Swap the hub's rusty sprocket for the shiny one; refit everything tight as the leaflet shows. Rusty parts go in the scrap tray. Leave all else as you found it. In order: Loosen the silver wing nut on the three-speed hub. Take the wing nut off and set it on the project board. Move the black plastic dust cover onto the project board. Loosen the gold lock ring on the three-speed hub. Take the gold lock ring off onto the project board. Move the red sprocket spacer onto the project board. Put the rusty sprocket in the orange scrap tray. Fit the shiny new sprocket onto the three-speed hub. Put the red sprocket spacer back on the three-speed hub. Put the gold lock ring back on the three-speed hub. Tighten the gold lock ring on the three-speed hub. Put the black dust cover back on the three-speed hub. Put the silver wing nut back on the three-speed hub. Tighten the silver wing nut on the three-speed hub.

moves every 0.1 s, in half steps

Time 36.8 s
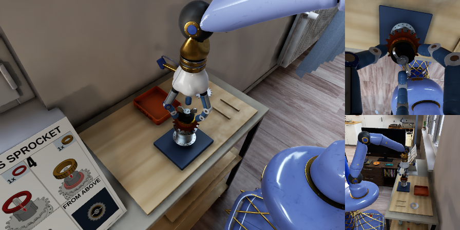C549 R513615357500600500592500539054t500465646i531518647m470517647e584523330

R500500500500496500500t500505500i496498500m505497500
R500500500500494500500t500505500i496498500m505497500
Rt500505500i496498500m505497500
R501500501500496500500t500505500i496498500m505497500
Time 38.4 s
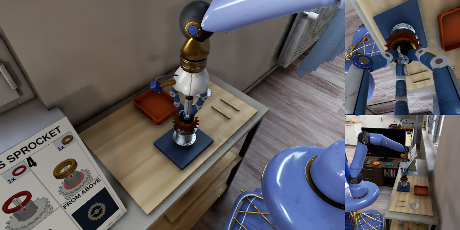C549 R514615357500600500502500600017t500483647i515508648m486504648e585523332

R500500500501398501500t500501500i497499499m506501498
R499500499501396501500t500505498i492496497m510499496
R497500500500398500500t500508496i488493494m513496493
R497500500500398500500t500509496i486492493m516495492
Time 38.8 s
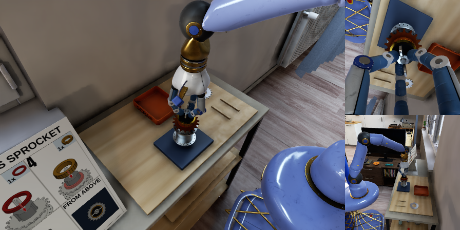C549 R514615357500600500432500573014t500485646i514508647m486503648e586523334

R499500499500398500500
R499498499500398500500m516497492
R499498499500398500500t500507497
R500498497500398503500
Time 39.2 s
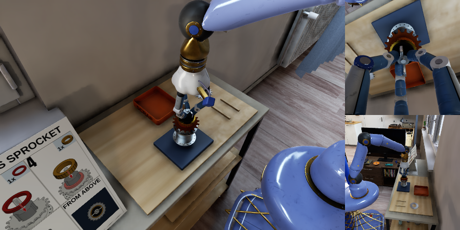C549 R514615357500600500400500505014t500486646i514509647m486502647e586524336

R500498497500398503500
R500498497500398500500
R500498497501398499500
R501498496501398501500
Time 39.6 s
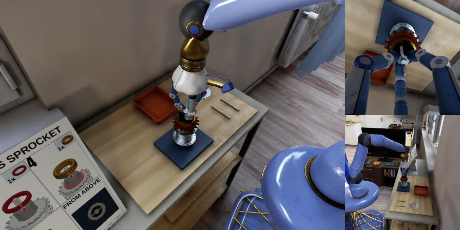C549 R513615357500600500425500434014t500486646i514509647m486502647e587524338

R501498496501398501500i488491493m517498492
R501498496500398500500
R503498497500398500500
R503498497501398501500e508502518
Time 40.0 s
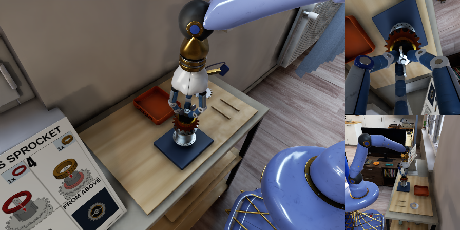C549 R513615357500600500493500400014t500486646i514509647m486502647e588524341

R503498497501398501500
R504498498500398500500
R504498498500398500500
R504498498501404501500
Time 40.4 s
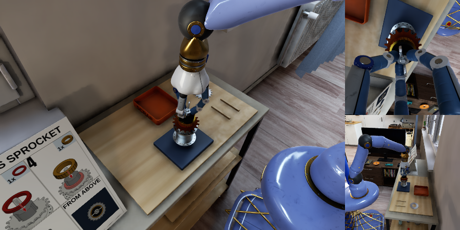C549 R513615357500600500564500423014t500486646i514508647m487503647e589525345

R504496498501440501500m517499492
R503494500
R503494500
hold
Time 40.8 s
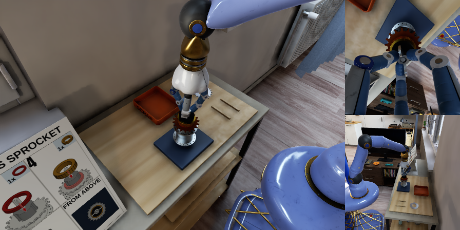C549 R513614357500600500577500436014t500485646i515507647m487503647e590525346

hold
hold
R504492501i486494493m516498493
R504484501
R509478505500508500500
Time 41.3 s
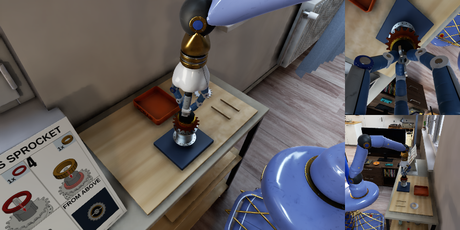C549 R513612357499600500576500435014t500486646i514508647m487503647e590525345

R516480512502518504500
R532494525505534515500
R543510533508546524500t500504498i489495494m512499495
R546520535508556529500i488494494
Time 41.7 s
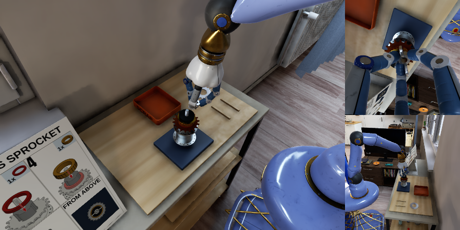C549 R520612363487599506555512417014t500486646i516509647m488504647e599520337

R546526535504562531500t500505497i486494493m513498494
R543530535499566527500t500506497i485493493m514497494
R542534534495568520500m514496493
R538538530490570513500
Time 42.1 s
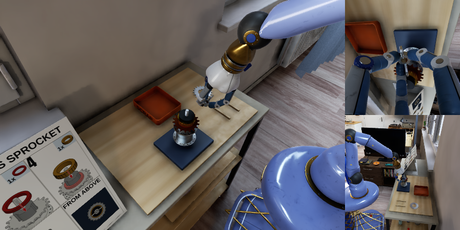C549 R529620370474595515505517402013t500487645i515509647m488504647e606518326

R535542530486570509500i484493492
R532546527485568508500
R528550523486566509500
R523554519486560509500
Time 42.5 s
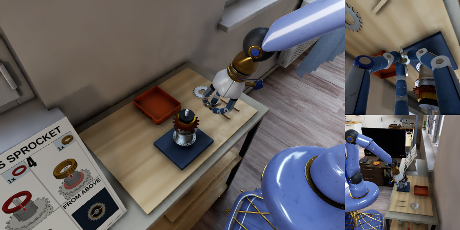C549 R536630376476595517455505411013t500487645i515509647m488504647e605518330

R517556514486556509500
R512548508489548509500
R506536503492538506500
R501520501494522503500
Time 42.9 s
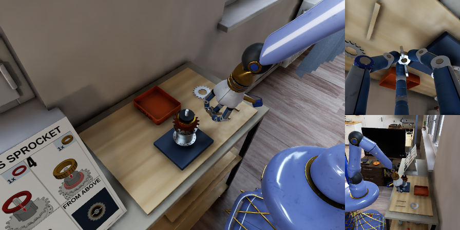C549 R538640377476596518429495430013t500487645i515509647m488504647e601520337

R500506500499508501500t500504498i486494493m513498494
Rt500503499i488494494m511499496
hold
R499502501498500496500
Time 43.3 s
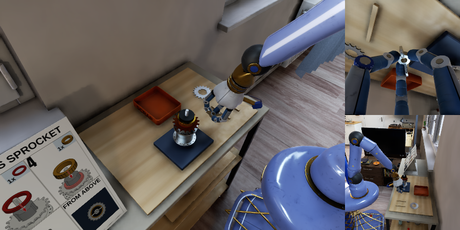C549 R538640377476595518428495431014t500486646i515509647m487504648e600520338

R492518506488500483500i487494494m512499495
R483536512478500471500
R481546515476500470500
R483544512481500474500
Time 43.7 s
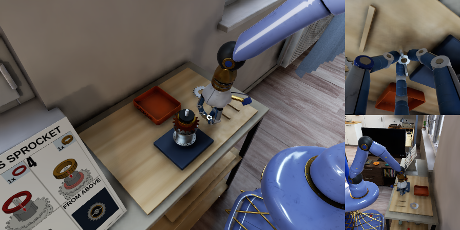C549 R535648379495600503427499432014t500486646i515509647m487504648e592526351

R492534506488498483500
R499522501
R500510500
hold
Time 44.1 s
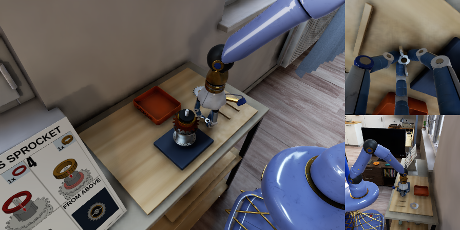C549 R535652380500600500428500431014t500486646i515509647m488504647e586531357

Rt500505498i485494493m513498495
Ri484494492m514498494
Ri487495494m511498495
R501502499t500501499i496498498m504499498
R501500499t500499500i501500500m499500500
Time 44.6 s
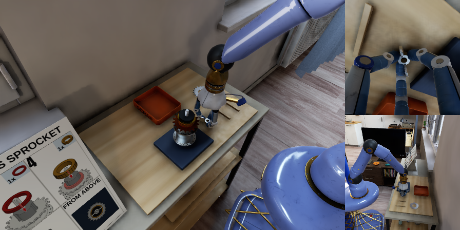C549 R535652380500600500428500431015t500486646i515509647m487504647e586531356

R500498500t500498500i501501500m499501500
R500492500t500498500i502501500m498501500
R500482500t500498500i502501500m498502500
R500470500501502501500t500494500i504503499m495505499
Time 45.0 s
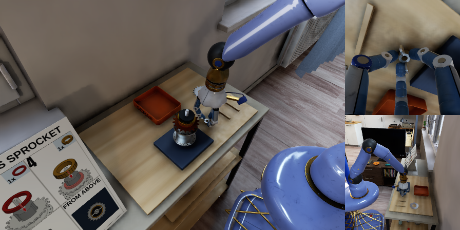C549 R535649380500600500427500431020t500483646i518510647m485505647e587530356

R500452500501506501500t500489500i508505499m490508499
R500436497503512506500t500497501i500500499m497504500
R500418494509522517500t500495500i503501500m496504500
R495406490514532526500t500492500i506503500m493505500
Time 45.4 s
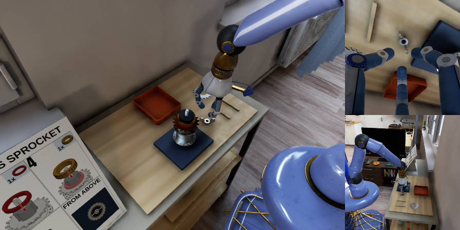C549 R534634379491599506419497441034t500475646i522513646m479511647e595524346

R490402482512538531500t500486500i511506500m489507500
R482406475509542531500t500490500m491506500
R474410467499546524500i505503500
R462418459489548517500
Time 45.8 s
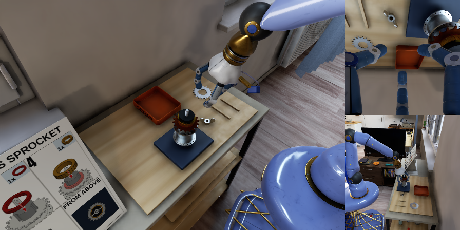C549 R529613373475595516406481471057t500463646i532518646m469518647e606518326

R450432451480548506500
R445446442474546495500
R440472441473544482500
R443498447474540472500
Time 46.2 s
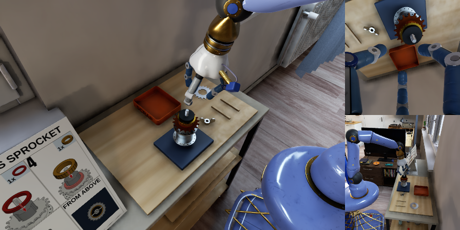C549 R517604361486599507401486508058t500463646i532518646m468518647e602518329

R459520464479536472500
R478528482488528478500e445526553
R493518493494516489500
R499506499
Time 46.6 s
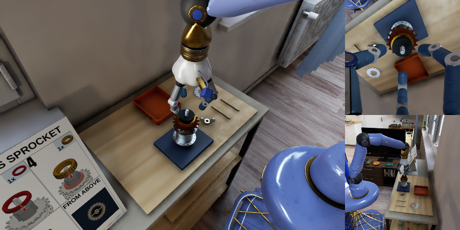C549 R513608357500600501403500526058t500463646i532518646m468518647e590523340

hold
hold
R500520503499500499500
R500538503
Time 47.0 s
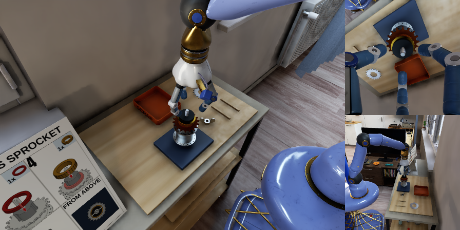C549 R514611357500600500403500526058t500463646i532518646m468518647e590524340

R499542501
R500538500
R500530500
R501520501
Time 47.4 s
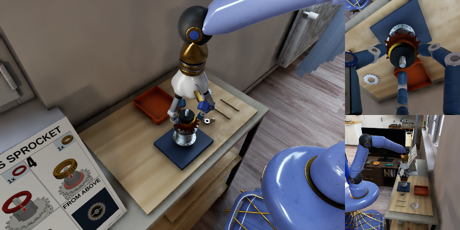C549 R513618357501600500403501526058t500463646i532518646m468518647e587525342

R501508501
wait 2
Rt500502500i498499500m503499500
Rt500504500i496498500m504497500
Rt500504500m504497500
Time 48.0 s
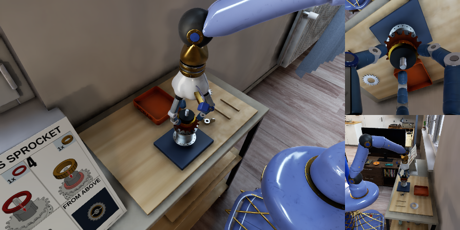C549 R514619357500600500403500526054t500465646i530517646m470517647e587525343

Rt500504500i496498500m504497500
Rt500504500i496498500m505498500
Rt500504500i496498500m505498500
Rt500504500i496498500m505498500
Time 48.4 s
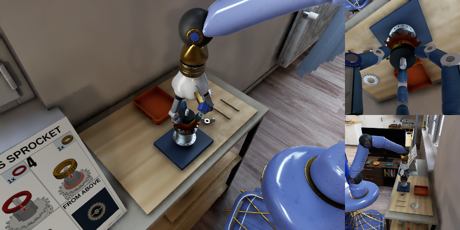C549 R514619357500600500403500526043t500470646i526515647m476514647e587525343

Rt500504500i496497500m504497500
Rt500504500i501500500m500499500
Rt500501500i497498499m503498499
R500500500t500504498i492495497m508496497
Rt500508497i487493495m512493495
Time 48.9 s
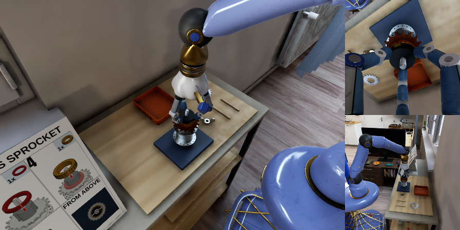C549 R513619357500600500403500526038t500473646i524514647m478513647e587525343

hold
hold
R500494500
R500486500
R500480500i489494496
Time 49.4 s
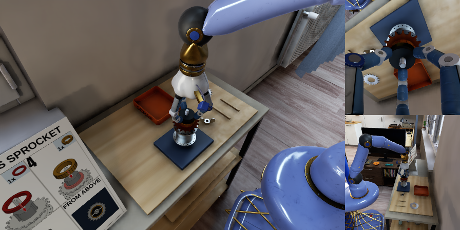C549 R513618357500600500403500526037t500473646i524514646m478513647e587525342

R500476500
R500468500
R494462500500504503500
R470470499502518513500
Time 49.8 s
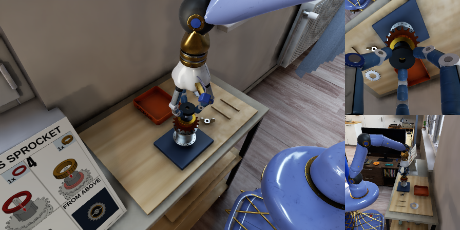C549 R513611357499600500404499527037t500473646i524514646m478513647e589524341

R443488499503532523500
R425512501504544534500
R419530501504552542500
R424544499497556538500
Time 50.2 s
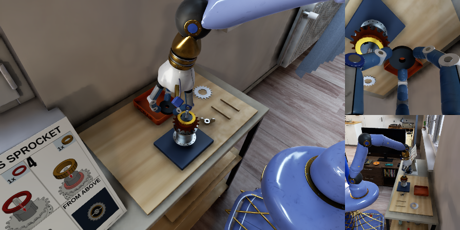C549 R498613358478597507419478554037t500473646i524514646m478513647e587524339

R429556499488558527500
R436568500482560519500
R446576499481560515500
R462578500482556510500
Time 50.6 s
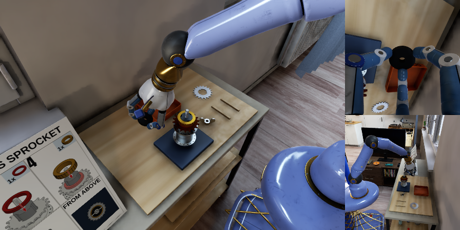C549 R483627358467594509455476586037t500473646i524514646m478513647e575530341

R475578501482550508500
R487564499483544506500
R496544499487536505500
R500522500494520503500
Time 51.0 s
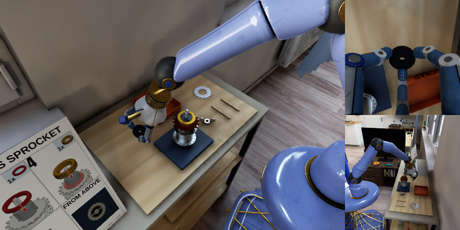C549 R480640358466594509486486598037t500473646i524514646m478513647e567535340

hold
hold
hold
R492512503495500485500
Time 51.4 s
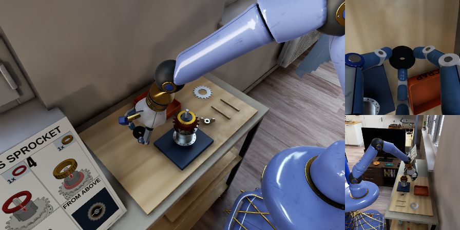C549 R480641358467594509489486598037t500473646i524514646m478513647e566535340

R482526505491500469500
R478534506488500461500e434570532
R480534503489500462500e433578527
R486532503492500473500
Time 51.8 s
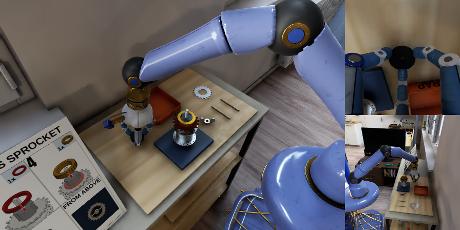C549 R476648359494600501487498599037t500473646i524514646m478513647e554549346

R490528502495500482500
R497520503
R499514501
R501506499
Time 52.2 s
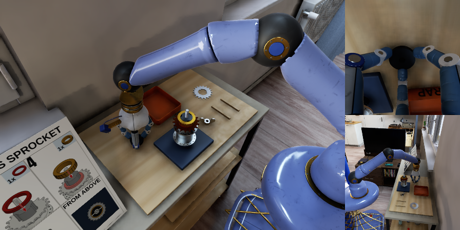C549 R475652359499600500487500599037t500473646i524514646m478513646e549556347

R501504499
hold
hold
R500502500t500504498i495497498m505497498
R500500500t500501500i499500500m500500501
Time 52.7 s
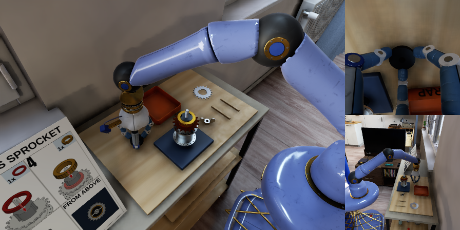C549 R475652359500600500487500599038t500472646i524514646m479513646e549556347

R500498500t500499500i501501500m499501500
R500494500t500499500i501501500m498501500
R500482500t500498500i501501500
R501468499499504501500t500501500i499500500m501500500
